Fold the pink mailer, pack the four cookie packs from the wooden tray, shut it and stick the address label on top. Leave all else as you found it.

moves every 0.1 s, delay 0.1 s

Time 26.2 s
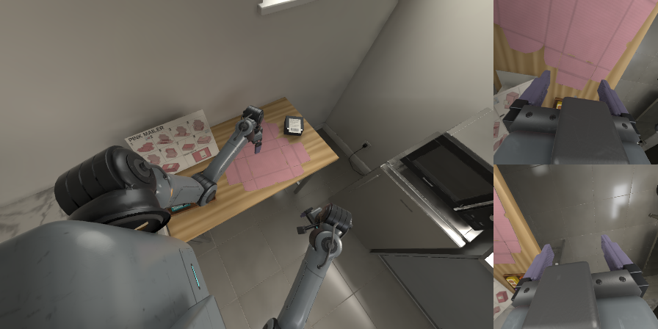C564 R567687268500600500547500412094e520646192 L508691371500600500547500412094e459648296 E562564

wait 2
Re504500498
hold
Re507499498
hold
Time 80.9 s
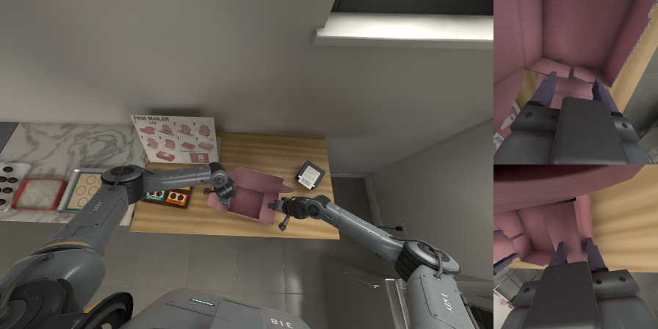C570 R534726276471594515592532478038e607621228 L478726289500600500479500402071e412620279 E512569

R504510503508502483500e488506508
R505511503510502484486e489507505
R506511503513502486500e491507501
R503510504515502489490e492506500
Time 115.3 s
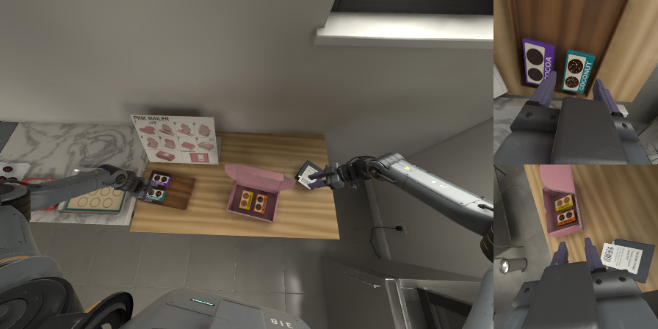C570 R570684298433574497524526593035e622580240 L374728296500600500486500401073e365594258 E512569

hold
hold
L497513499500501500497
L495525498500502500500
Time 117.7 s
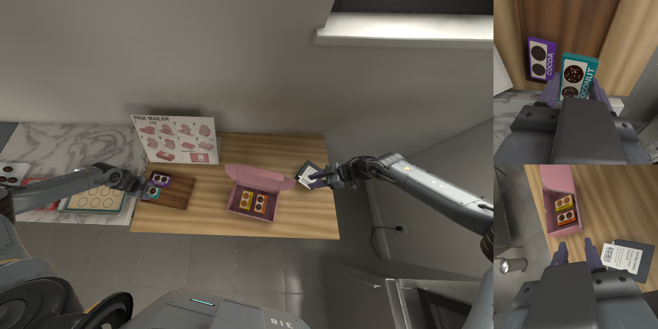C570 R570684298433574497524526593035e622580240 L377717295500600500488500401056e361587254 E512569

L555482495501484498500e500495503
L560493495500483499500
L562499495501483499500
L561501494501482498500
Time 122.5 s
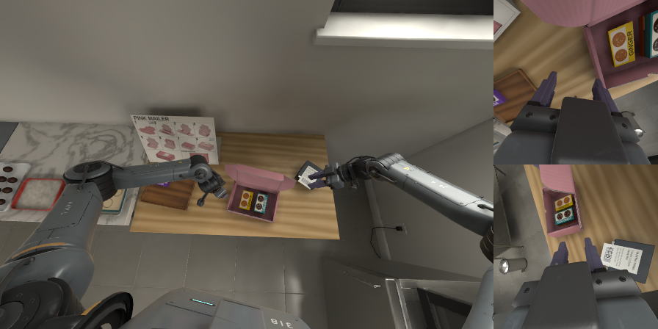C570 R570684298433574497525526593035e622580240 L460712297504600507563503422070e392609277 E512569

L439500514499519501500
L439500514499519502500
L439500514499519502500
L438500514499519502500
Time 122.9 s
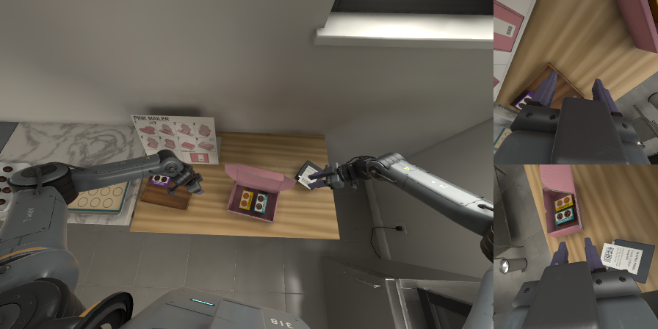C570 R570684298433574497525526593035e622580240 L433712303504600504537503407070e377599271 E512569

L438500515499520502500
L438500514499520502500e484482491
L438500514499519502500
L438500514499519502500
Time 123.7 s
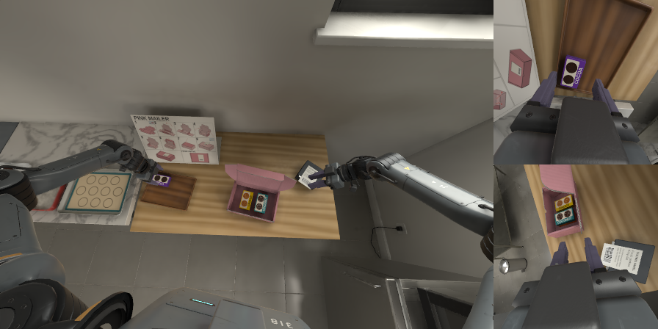C570 R570684298433574497524526593035e622580240 L381716315501600500481500402070e369592266 E512569

L489540503
L499530500500501501500
L501511499
L500501500
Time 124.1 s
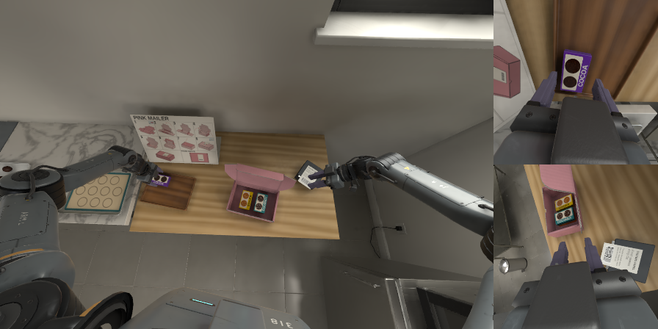C570 R570684298433574497525526593035e622580240 L378728316500600500478500402070e376600269 E512569

hold
hold
hold
L497512502
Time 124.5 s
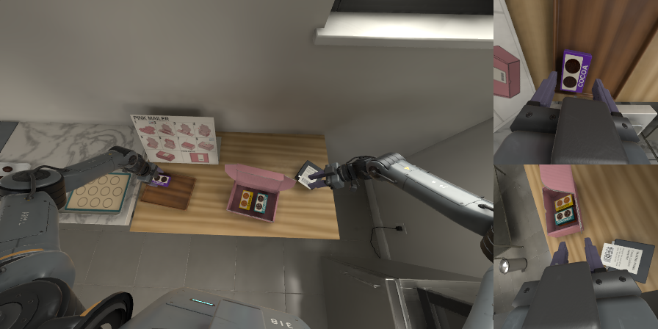C570 R570684298433574497524526593035e622580240 L378728316500600500478500402070e376600269 E512569

L494524503
L497527501
L499522500501499500497
L500513500501499500496
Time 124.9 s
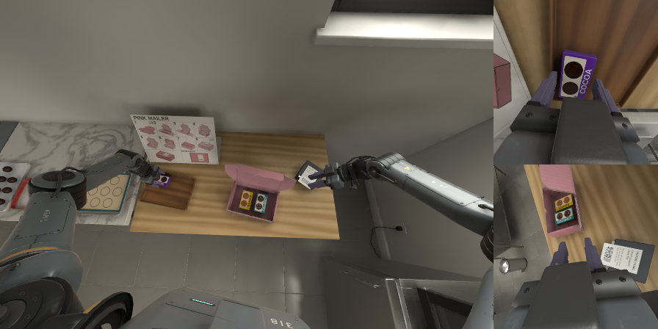C570 R570684298433574497525526593035e622580240 L377738316500600500479500402070e384609270 E512569

L500504500500500500500
hold
L500499500500500500497
hold
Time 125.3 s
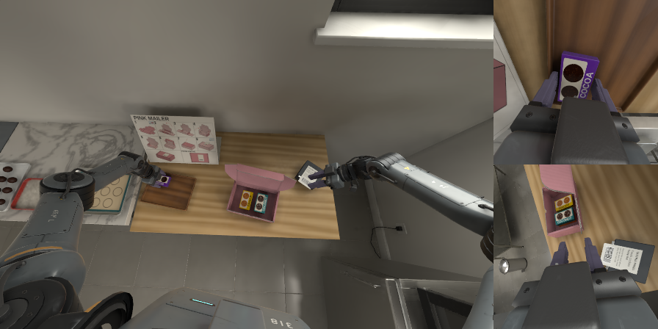C570 R570684298433574497524526593035e622580240 L377739316500600500479500402063e385610271 E512569

L500500500500500500497
hold
L500500500500500500497
hold
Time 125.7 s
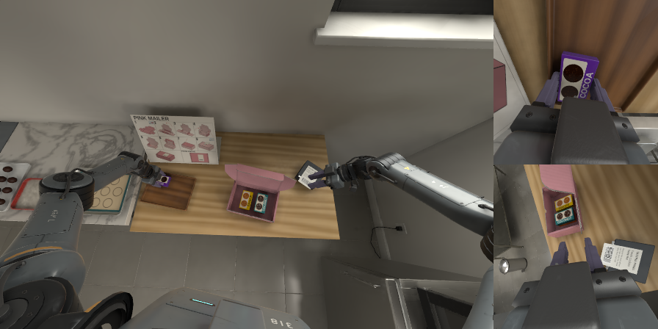C570 R570684298433574497524526593035e622580240 L377739316500600500479500402058e385610271 E512569

L500500500500500500497
hold
L500498500
L500486500
L500471500e477472498
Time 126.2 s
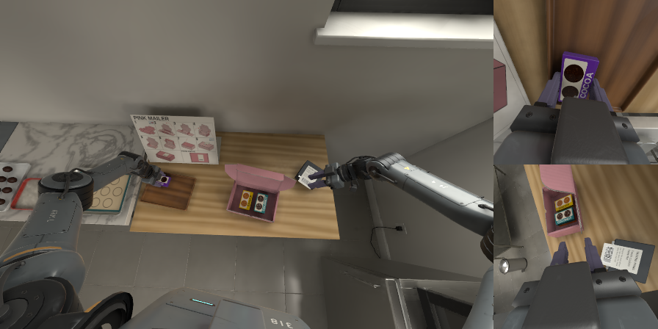C570 R570684298433574497525526593035e622580240 L377737316500600500479500402056e382608270 E512569

L500454501500499500500
L506445499500497500500
L525453494500491499500
L546468489500485498500
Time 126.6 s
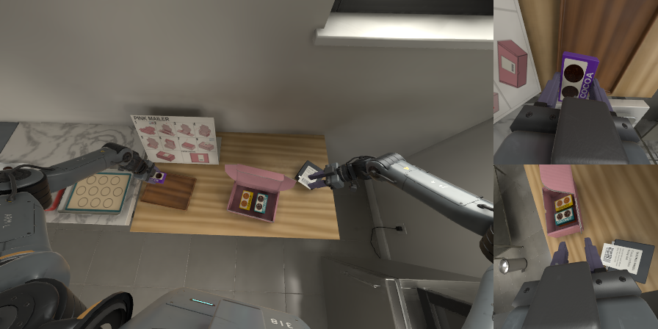C570 R570685298433574497524526593035e622580240 L381716315500600501486501401056e369592266 E512569

L559485487501480498500
L562496486501478498500
L563500485501478498500e509509508
L563501486501478498500e513511511
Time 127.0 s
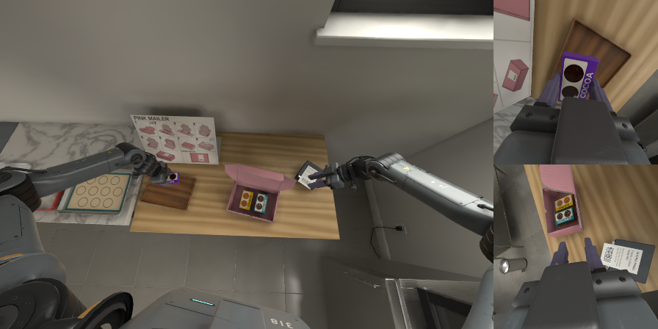C570 R570684298433574497524526593035e622580240 L408712309502600503518503402056e370593266 E512569

L562501487501478497500e516515511
L562501486501478497500e519518512
L562501486501478498500e523521513
L562501486501478498500e527523513
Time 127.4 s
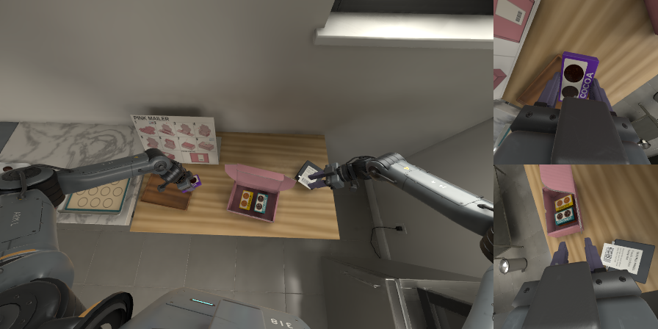C570 R570684298433574497524526593035e622580240 L436712303504600506549503413056e378600271 E512569

L562501486501477498500e531524513
L562501486501477498500e536525513
L562501486501478498500e540525511
L562501486501478498500e544526509
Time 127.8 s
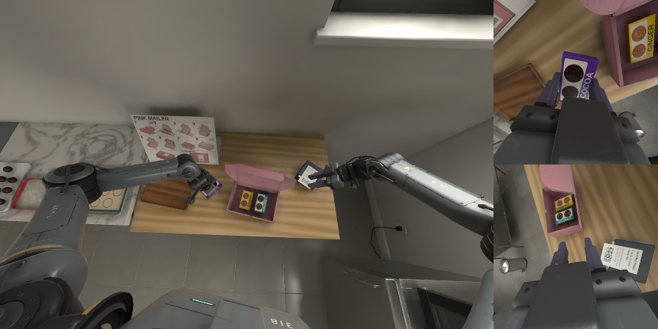C570 R570684298433574497524526593035e622580240 L460713297504600509573503432056e389609275 E512569

L562501486501478498500e547526506
L561501486501478498500e551525503
L562500486501477498500e554523500
L557500487501479498500e552520496
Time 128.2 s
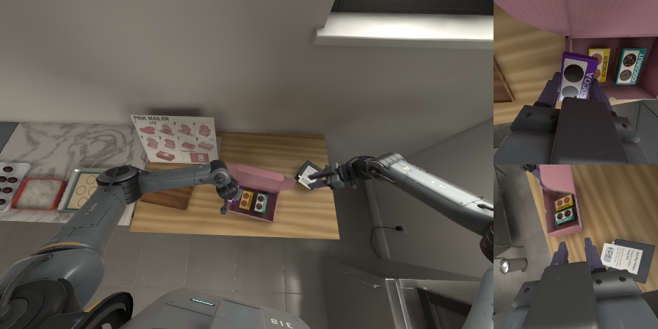C570 R570684298433574497524526593035e622580240 L491714290504599512594501465056e417623278 E512569

L535500492501487499500e532511496
L510500497
hold
hold
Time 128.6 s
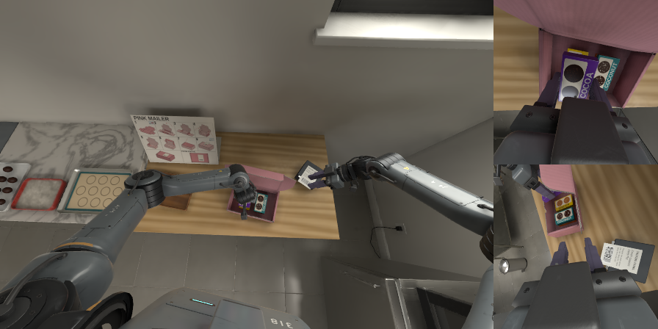C570 R570685298433574497524526593035e622580240 L500714288503599513597500476056e425626277 E512569

R495508504498500500500 L501519500496500500500
R490516508496500501500 L500537501492500501500
R487518509495499502500 L498542500492500502500
R489517508495499501500 L500538500493500502500
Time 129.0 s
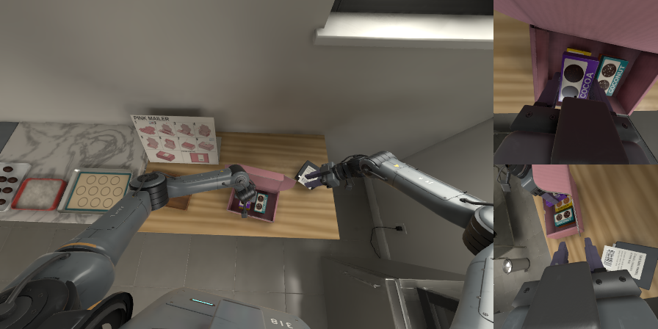C570 R567689300432573494524530592035e619583244 L500724288502600506597500476056e428627275 E512569

R493510505 L501528499495501501500
L500517500498500500514
L500508500
R500500500
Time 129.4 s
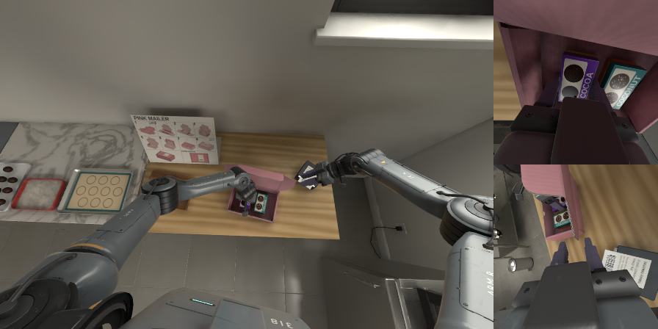C570 R565693302432572491523533591035e613587249 L500735288500600500597500476057e435630273 E512569

hold
hold
hold
L500496500501500500500e498497504
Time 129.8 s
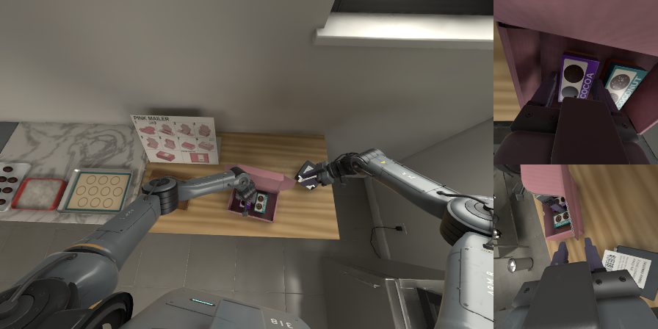C570 R565693302432572491523533592035e613587249 L500735288500600500597500476070e435630273 E512569

L500475500504500499500e486493508
L499452501507501498500e474490510
L495443502507503497500e470488510
L491446502507507496497e468486510
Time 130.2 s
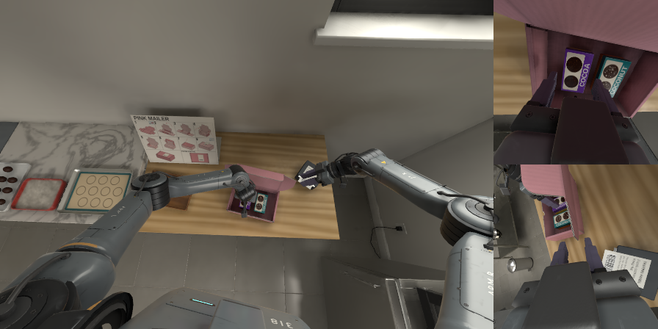C570 R565692302432572491523533592035e613587249 L499718288503600508596499474070e426626277 E512569

L482456505505515493500
L471466507501522490500
L464473508499527489500
L463478508499530488500
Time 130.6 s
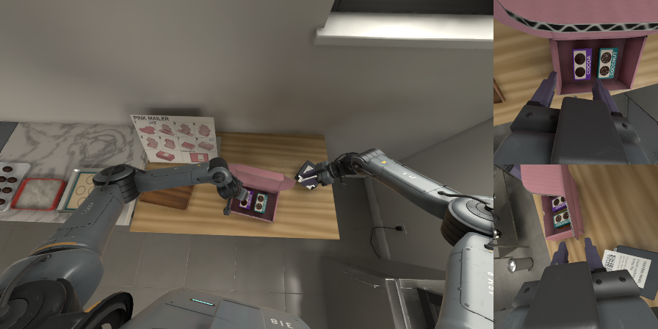C570 R565692302432572491523533592035e613587249 L488701291520598508583488446067e402616278 E512569

L463480509499531487497
L464480512499531487500
L468483521499533485497
L475488532499534483500e489478504
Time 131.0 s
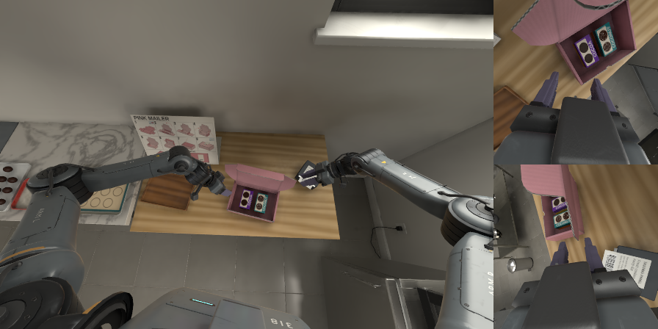C570 R565692302432572491523533592035e613587249 L472693297540591492544474414061e382603273 E512569

L487494543498532482497
L497500547498528483500e535492532
L503502542498523485497e545489537
L502501537499518488500e549486535
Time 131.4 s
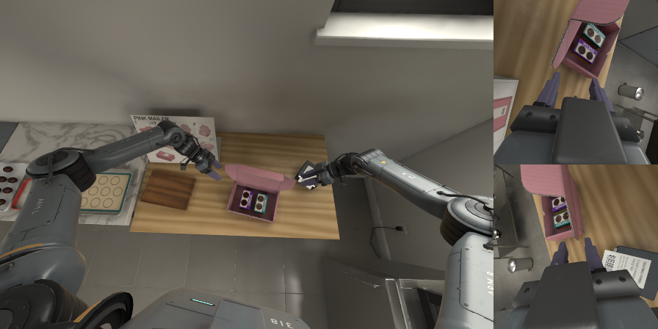C570 R565693302432572491523533592035e613587249 L469692314553580472501466406055e389600281 E512569

L501502533499516489497e558488531
L500501525499512493500e550492521
L500499513500505497497e524497508
hold
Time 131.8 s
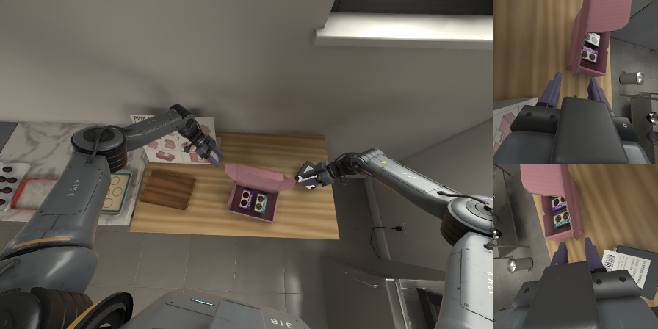C570 R565692302432572491523533592035e613587249 L470692327556572459476467409049e413594294 E512569

L499501499500499500497
hold
L500500499500500501497
hold
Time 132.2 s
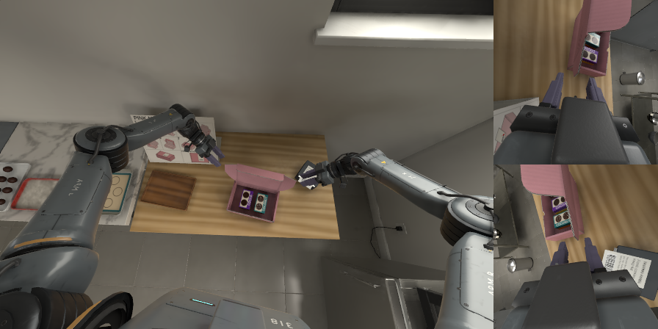C570 R565692302432572491523533592035e613587249 L470693326556572459477466409043e413594294 E512569

L500500500500500500497
hold
R499501500 L501501499500500500495
R492507497502500500500 L505508493502500499500
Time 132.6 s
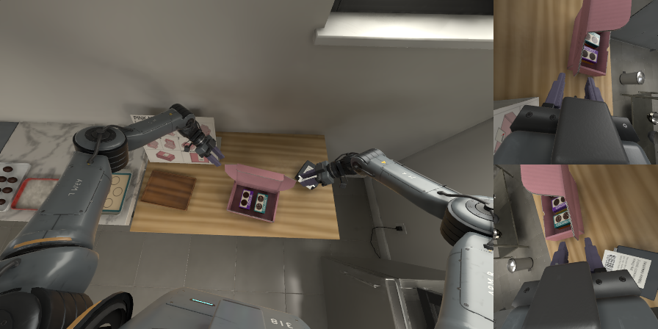C570 R565692302432572491523533592035e613587249 L470693326556572459477467409035e413594294 E512569

R484515493504500499500 L511515487505500499500
R481519492503500499500 L513518485504500499500
R482518497 L514518489
R484518500501500500500 L515518492
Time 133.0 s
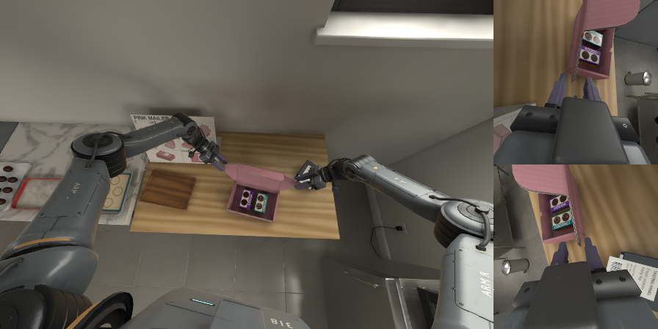C570 R557700300432573494523529593035e612592248 L475700321557573463476471407035e410600291 E512569

R484518499501500500494 L514517491500500500494
R490511498 L509511494
R496504500
R500500502500500500494 L500500501
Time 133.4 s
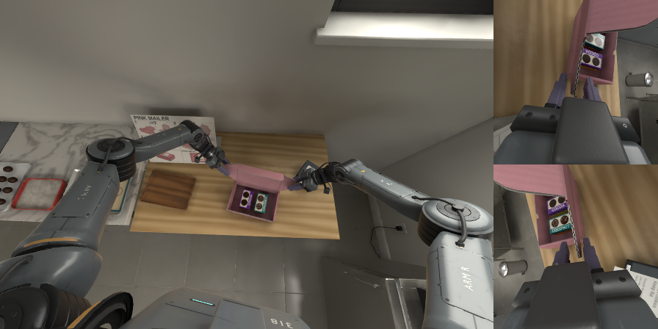C570 R553705299432573494523528593029e609596249 L479705318557573463476471407029e414603291 E512569

L499500500500500500494
R500500499500500500494
L500500500500500500494
R501499500500500500494
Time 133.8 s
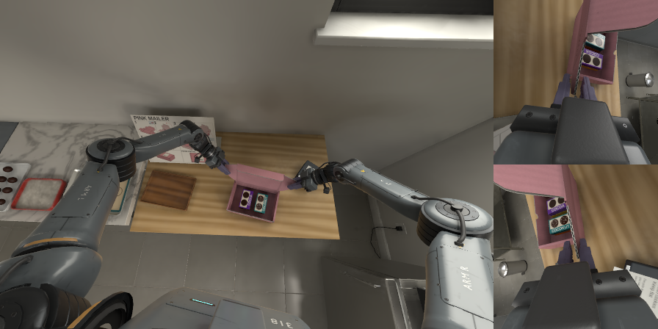C570 R553705299432573494523529593017e609596249 L479705318557573463476471407017e414603291 E512569

L500500500500500500494
R500500500500500500497
L500500500500500500497
R499500500500500500497
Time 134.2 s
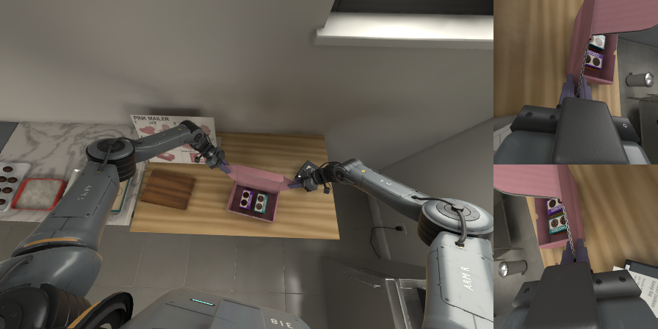C570 R553705300432573494523529593007e609596249 L479705318557573463476471407008e414603291 E512569

L500500500500500500497
hold
hold
hold
R500500500500501499500 L500500499500499500500
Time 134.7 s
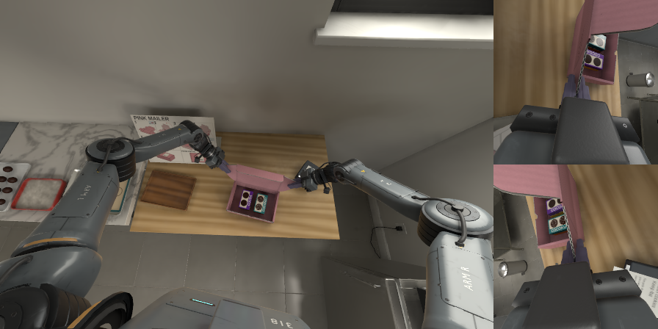C570 R553705299432573494523529593006e609596249 L479705318557573463476472407006e413603291 E512569

R498499495502509497500 L499500494503491502500
R496499490505518494500 L499499488506482503500
R494498486506521494500e529498467 L499498485508478503500
R493498486506522494500e523500469 L500499485508477502500
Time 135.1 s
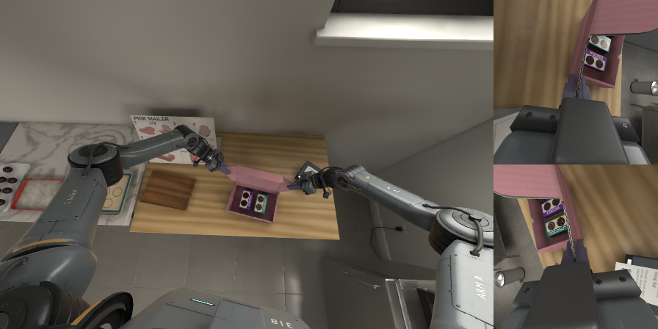C570 R552704297438577510541522588006e618595239 L478704316560578479494478403006e395604282 E512569

R493499487506523494500e518504471 L501499485508477501500
R493500488507523495500e512508474 L501499485508477501500
R492500489507523496500e507511478 L503500486508477500500
R491501490507523497500e502515483 L504501487508477500500
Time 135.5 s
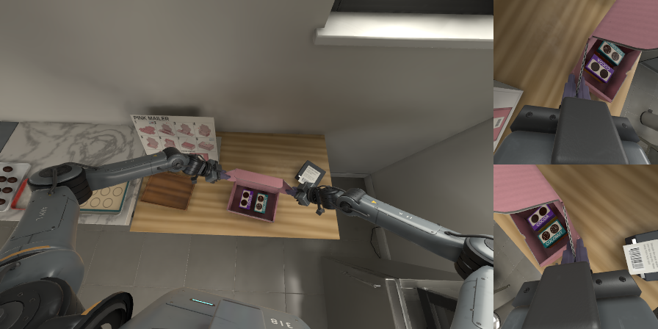C570 R549704292453580538571509570006e625598227 L478704309559580511529491405006e381607269 E512569

R490502490507523497500 L504502487507477499500
R490502490507523498500 L505502487507477498500
R490503491507523499500 L505502487508477498500e502518483
R490503492508523499500 L506503487508477497500e507522485
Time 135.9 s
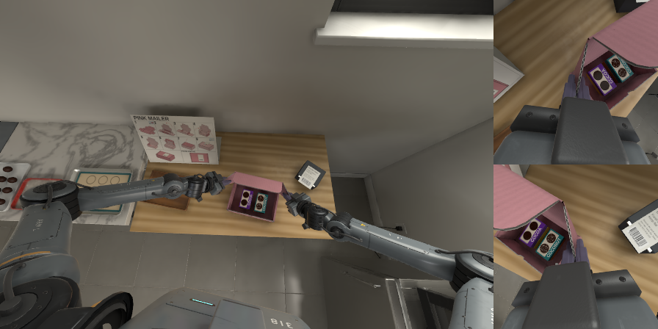C570 R546704287474576559591500541006e622607221 L479704304551576540561501421006e379613261 E512569

R489504493508523499500 L506504488507478496500
R489505493508523500500e470536503 L507505489507478496500
R490504494508522501500e462536507 L507505490507478495500
R490505495508522501500e455538507 L508505490507478494500
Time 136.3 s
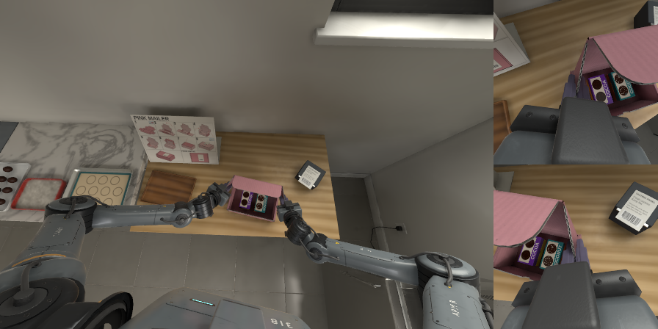C570 R542705284498568573600496506006e610623222 L481705300536568563585504448006e387626254 E512569

R489505496509522502500e449540502 L507505491507478494500
R489505495510521502500e446541488 L507506491507479494500
R491508492515514500500e450542460 L504509489513486493500
R494512489521506497500e455538440 L500513487520494493500e531525463
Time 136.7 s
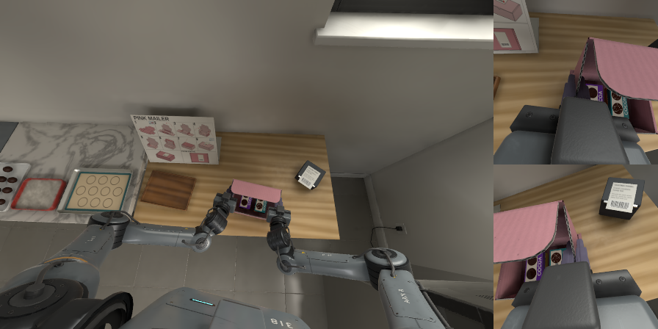C570 R538707283521558579596501474006e588640215 L484707296519558579598499478006e403640244 E512569

R497515486524502494500e455529441 L499516486524498494500e529523454
R498515487524500493500e450521453 L498516487524500495500e533520454
R498513491521499493500e450513467 L498515491521501497500e535515462
R499511493517498493500e450508479 L498513493518502498500e538511469
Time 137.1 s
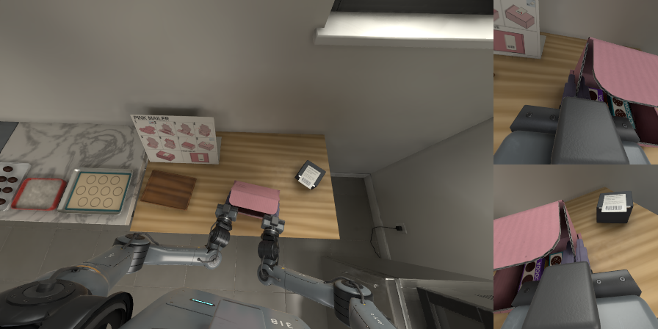C570 R536714278527526593596504472006e567650195 L483713291521526594598496480006e416649226 E512569

R500510494515498494500e446504487 L499511494516502499500e543508473
R499508494509499496500e460502493 L499508495510501500500e533505482
Re483500497 L500504496503500500500e514502493
hold
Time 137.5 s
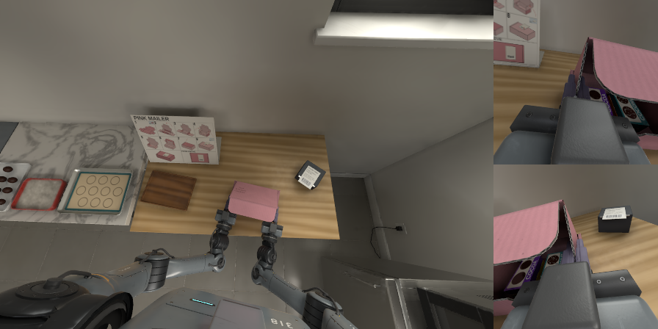C570 R536717275525507597597501475006e552651191 L482717289524507597597499476006e428651219 E512569

hold
L501501500500500500518
hold
hold
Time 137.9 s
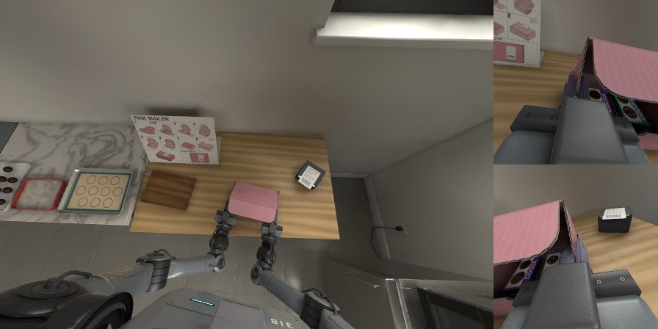C570 R536717275525507597597501475006e551651191 L482717289524507597597498477006e428651219 E512569

hold
hold
R500500500
L500499499
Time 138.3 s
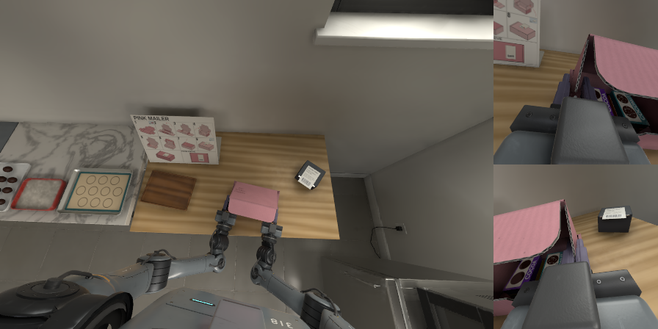C570 R536717275525507596597501474006e552651191 L482718289523507597597498477024e428651219 E512569

L496499487497503503500e477498495
L492498471493507507500e452493490
L486496463491509510500e442488487
L486493464491510511500e443484488
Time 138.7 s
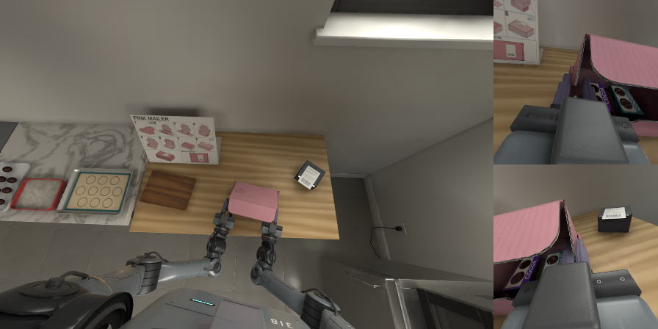C570 R536718275525507596597501474006e552651191 L480717281529516594595503470024e411648215 E512569

L484484476492513514500e437476503
L480475488492517519500
L476470495492519521500
L477469495492520521532
